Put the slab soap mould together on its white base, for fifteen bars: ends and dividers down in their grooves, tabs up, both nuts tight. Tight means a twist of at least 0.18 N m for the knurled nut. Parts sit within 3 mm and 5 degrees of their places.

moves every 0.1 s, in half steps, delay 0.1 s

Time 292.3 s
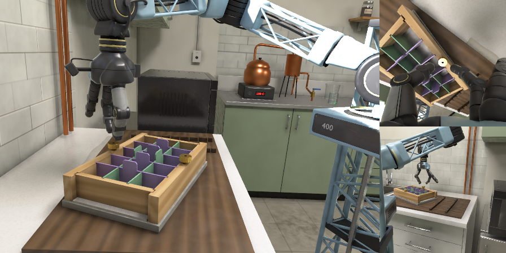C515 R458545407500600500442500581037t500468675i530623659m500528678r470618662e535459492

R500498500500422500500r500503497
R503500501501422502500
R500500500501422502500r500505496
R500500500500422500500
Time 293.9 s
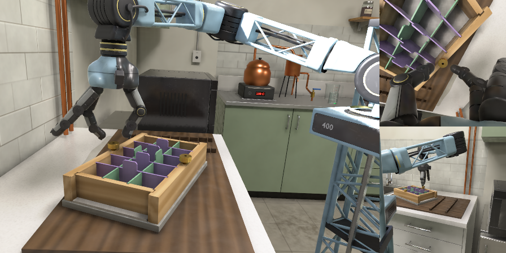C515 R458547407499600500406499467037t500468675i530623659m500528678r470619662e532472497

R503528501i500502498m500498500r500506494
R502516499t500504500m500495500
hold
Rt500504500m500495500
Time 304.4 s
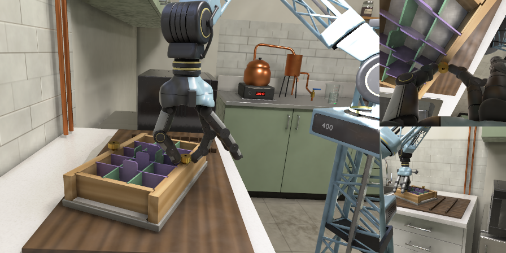C515 R503554392504600500599496515020t500478675i530612667m500522678r470612667e552423475

R501498502500544500500i500494504r500493504
Ri500493504r500493504
R500498500500504500500i500496502r500494503
hold
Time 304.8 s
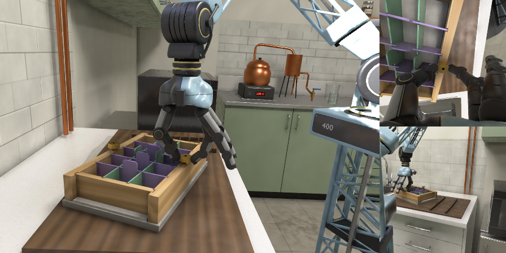C515 R503554392504600499599496484020t500478675i530603673m500522678r470603673e554419472

Ri500498501r500497501
R501498502500514500500i500497501r500497501
R501498502500536500500r500496501
R501498502500540500500
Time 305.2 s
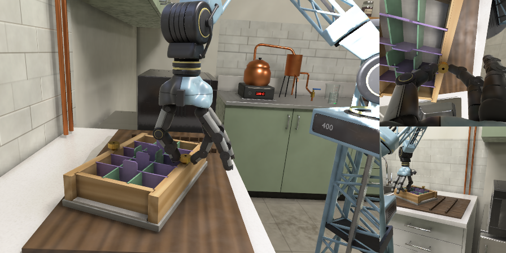C515 R503554392504600499598496478021t500478675i530598675m500522678r470597675e555418470

R500498500500524500500i500497501
hold
R501498502500504500500
R502498503
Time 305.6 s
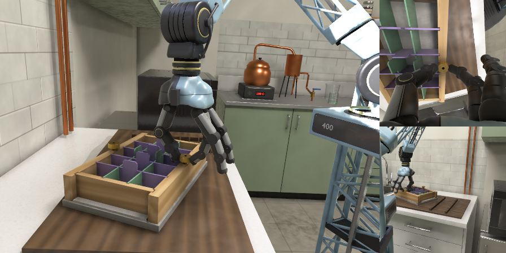C515 R502554392504600498593496465020t500478675i530596676m500522678r470594676e555417469

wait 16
Rt500521491m500466484
Rt500510497m500484495
Rt500499500m500499500
Rm500501500
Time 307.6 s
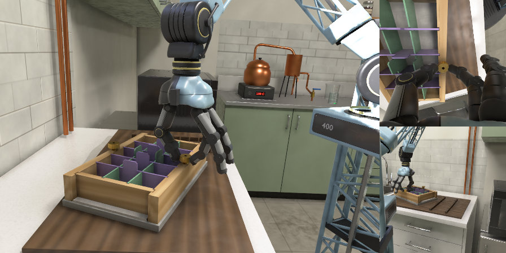C515 R502553392504600498593496463021t500478676i530595676m500522678r470594676e556417469

hold
Rt500500499m500500499
Rt500499499i500502499m500501499r500502499
Rt500494500i500507497m500505500r500507497
Rt500493500i500516491m500505500r500518490
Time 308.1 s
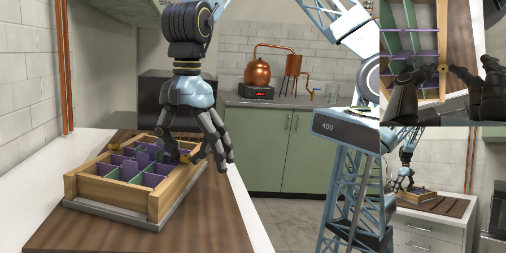C515 R503553392504600498593496463026t500475676i530595676m500525678r470595676e556417469

Ri500517490m500503500r500520489
Rt500498500i500516489r500519488
Ri500513490r500512491
Ri500510492r500508494
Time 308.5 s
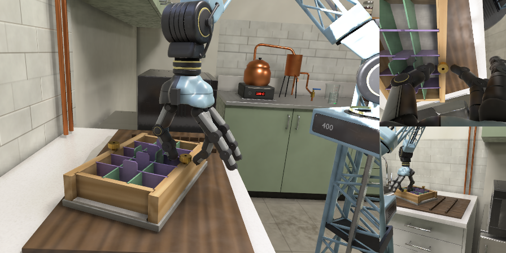C515 R503553392504600498593496463037t500469676i530613666m500529678r470616664e556417469

Rr500505496
Ri500504497r500503497
hold
Rr500501499
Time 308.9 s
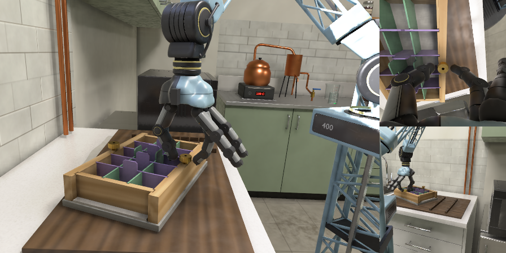C515 R503553392504600498593496463036t500469676i530624657m500529678r470624658e556417469

hold
Rt500502500m500498500
Rt500505500m500495500
hold
Rt500504500m500496500
Rt500504500m500496500
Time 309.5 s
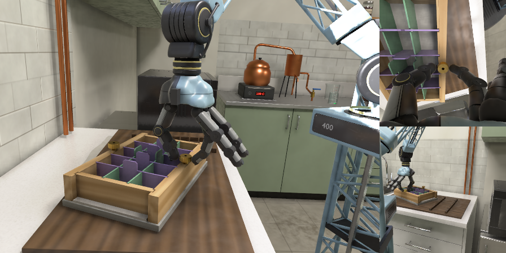C515 R503553392504600498593496463029t500473676i530624657m500525678r470625657e556417469

Rt500504500m500499500
Rt500504500m500501500
Rt500505498i500499501m500490497r500498502
R500500500t500514494i500494505m500475490r500493506
Rt500522490i500493506m500463482r500493506
R500500500501506502500t500522490i500492506r500492506
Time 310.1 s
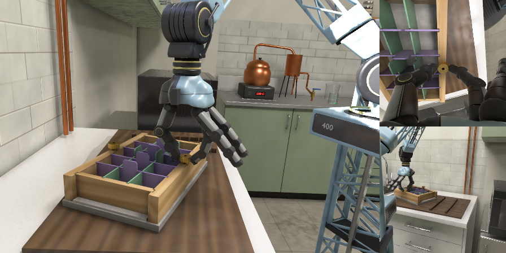C515 R503553392504600498593496463023t500477675i530623658m500523678r470623659e556417469

R500498500501526502500t500523491i500492506m500464483r500492506
R500498500500540500500t500522491i500492506r500492506
R501498502500530500500i500492505r500492505
R499498503i500492505r500492505
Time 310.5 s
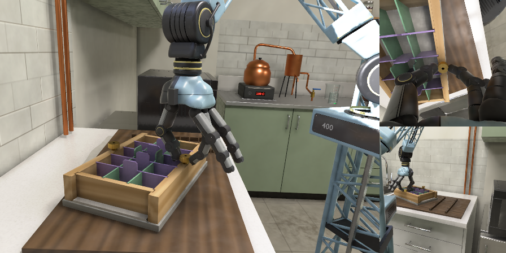C515 R503553392503600498587497450021t500477675i530613666m500521677r470613666e557415467

Ri500492505r500492505
Ri500492505r500492505
Ri500492504r500492504
R501498502500516500500i500493503
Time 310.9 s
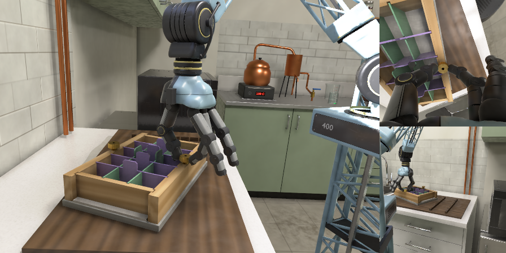C515 R503553392503600498584497446020t500478675i530603672m500521677r470603673e557414466

R501498502500534500500e506492491
R501498502500534500500i500497502r500496501
hold
hold
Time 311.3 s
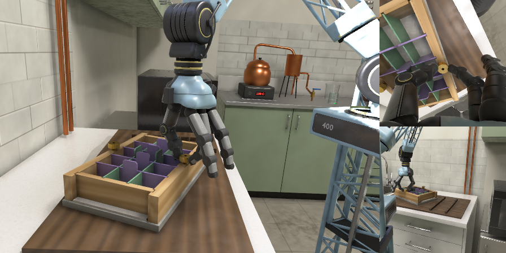C515 R503553392503600498574497433020t500478675i530596675m500521677r470597675e558413465

hold
R497500499500502500500
R497500499500506500500
R500498500500516500500
R500498500500522500500
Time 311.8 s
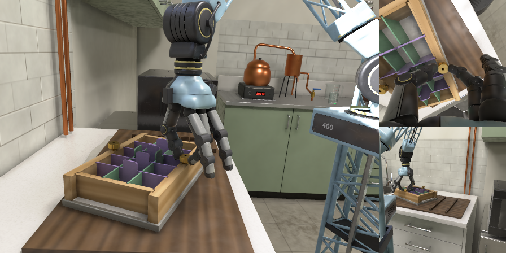C515 R503553392503600498573496431020t500478675i530595677m500521677r470594676e558413464

R500500500500516500500
hold
hold
hold
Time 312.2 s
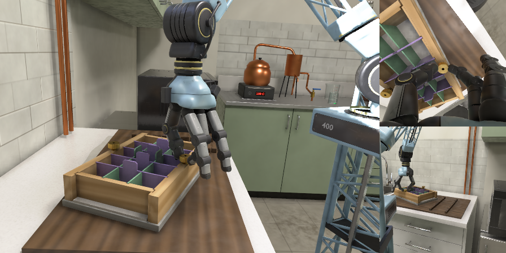C515 R503553392503600497567496425021t500477675i530595677m500521677r470594676e559412463

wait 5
Rt500521491m500466484
Rt500510496m500483494
Rt500499500m500499500
Rm500501500
hold
Rt500499500
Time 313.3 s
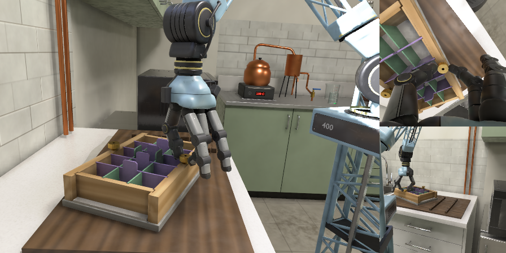C515 R503553392502600497566496425025t500476675i530595677m500524678r470594676e559412463

Ri500504498m500501500r500504498
Rt500495500m500504500
Rt500495500
Ri500504498r500505498
R500498500t500499500i500515491m500501500r500515492
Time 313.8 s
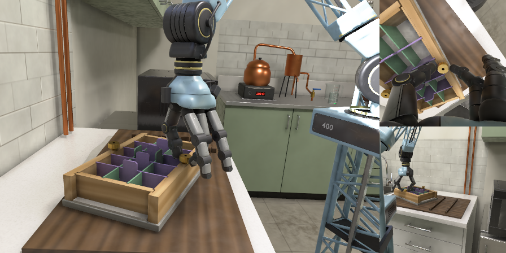C515 R503553392502600497566496425033t500471675i530599675m500527678r470598674e559412463

R500488500t500497500i500516490m500503500r500518489
R500470500t500495500i500516489m500505500r500518488
R500452500i500513490r500513491
R501440502t500499500i500510492m500501500
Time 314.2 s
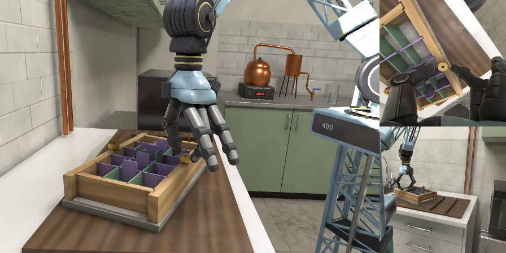C515 R503550392502600497566496425040t500468675i530616664m500531678r470618662e561411463

R511430505t500497500m500502500r500504496
R527426511t500494500m500506500r500502498
R545422515t500491500m500509500
R560424519i500501499m500507500
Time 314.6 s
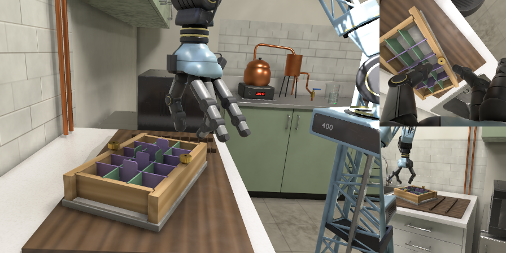C515 R506536394502600497566497425049t500463675i530624658m500535678r470624658e571404464

R564430522
R560440519
R551446518
R545452515
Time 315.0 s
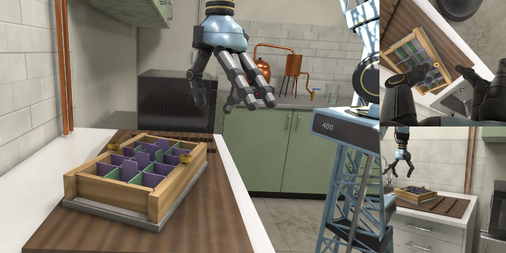C515 R518522397501600497566497425059t500458675i530624657m500540678r470625657e591394463

R539458514e569476486
R535464512e560482488
R530468511e548488499
R527472511e537494511
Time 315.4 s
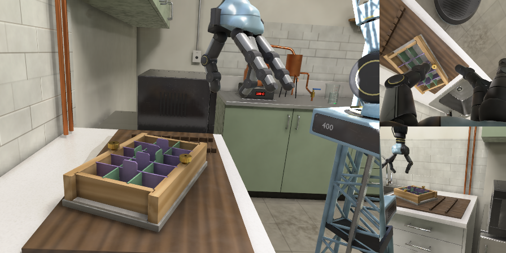C515 R526514400502600497566497425059t500458675i530625657m500540678r470625657e606388459

R517484507e517500515
R507494503e504502509
hold
hold
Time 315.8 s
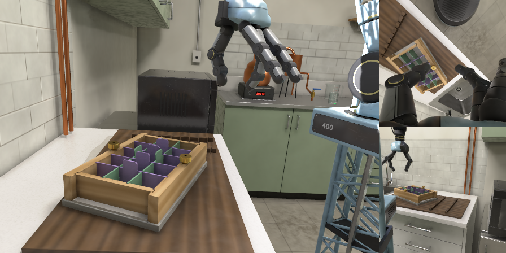C515 R529511401502600497566496425059t500458675i530625657m500540678r470625657e612387461

hold
hold
hold
hold
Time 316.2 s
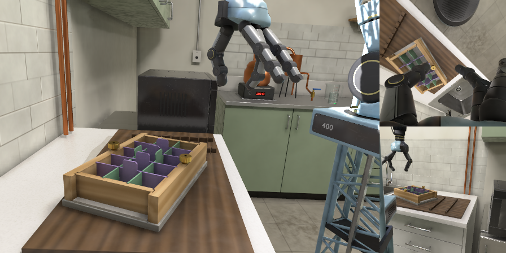C515 R529511401502600497566496425059t500458675i530625657m500540678r470625657e611387461

hold
hold
hold
hold
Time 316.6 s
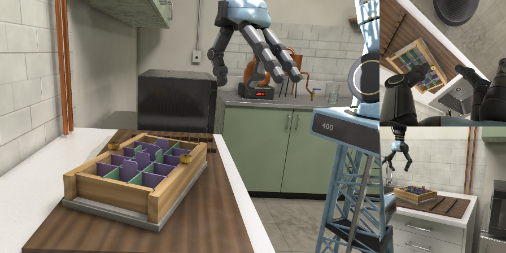C515 R529511401502600497566496425059t500458675i530625657m500540678r470625657e611387461

done
